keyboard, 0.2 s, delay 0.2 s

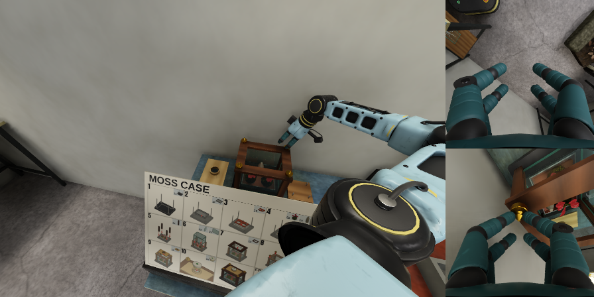R 273 481 536, -24 94 23, -66 1 -75, 9, tips 19 -14 131, 19 12 131, -19 13 131, -19 -13 131. L -551 401 -21, 0 100 1, -84 0 -55, 36, tips 19 26 131, 19 -26 131, -19 -26 131, -19 26 131. Base. Head -39 44. Camera 698, 0 70 72, 100 0 0

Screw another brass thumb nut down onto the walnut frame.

R> d6 f1 w1 e21 z2 middle 0 -2 0 ring 0 1 0 L> x1
